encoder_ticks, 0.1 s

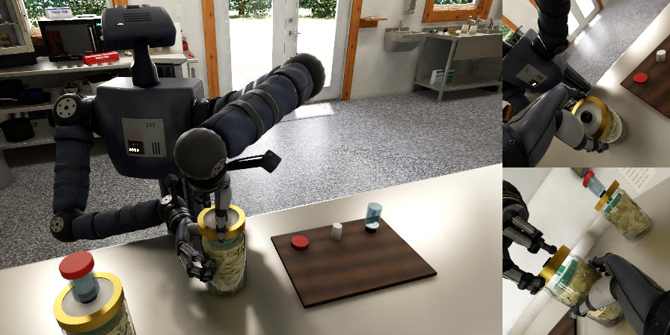R joints 41 -4 -83 101 -37 -58 161, 428 282 89, 25 97 0, 97 -25 0, 91, tips 15 -5 125, 21 101 126, 4 101 126, -12 100 121, -28 97 106. L joints -47 138 44 88 146 -108 -138, 433 291 174, 0 0 -100, 98 18 0, 87, tips 15 2 124, 24 -99 125, 6 -100 125, -10 -40 63, -21 -39 57. Torso joints 648. Camera 937 420 568, -87 -12 -48, -13 99 -2
2516,2002,1107,3196,1622,1392,3878,91,15,-5,125,21,101,126,4,101,126,-12,100,121,-28,97,106,1519,3620,2554,3049,3710,819,481,87,15,2,124,24,-99,125,6,-100,125,-10,-40,63,-21,-39,57,648

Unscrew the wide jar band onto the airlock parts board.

2516,2002,1107,3195,1622,1392,3879,75,15,6,127,21,92,127,4,98,126,-12,97,122,-28,97,106,1546,3576,2520,3054,3774,895,647,72,16,-30,123,23,-84,127,6,-84,125,-10,-40,61,-20,-40,55,648
